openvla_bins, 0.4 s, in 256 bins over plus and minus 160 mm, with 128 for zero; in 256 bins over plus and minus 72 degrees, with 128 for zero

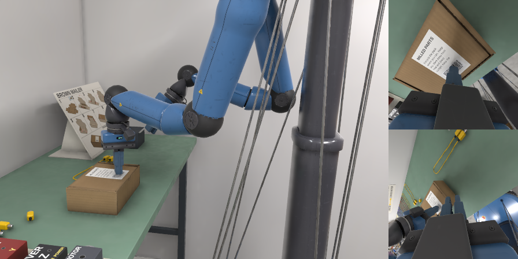R -151 -4 1237, -59 80 11, 60 34 73, 10. L -234 123 1095, -4 97 24, 92 -6 38, 0. Base. Camera 478, 3 -97 -24

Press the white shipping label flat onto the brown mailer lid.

128 128 128 128 128 128 28 128 134 130 128 128 128 1 128 128 128
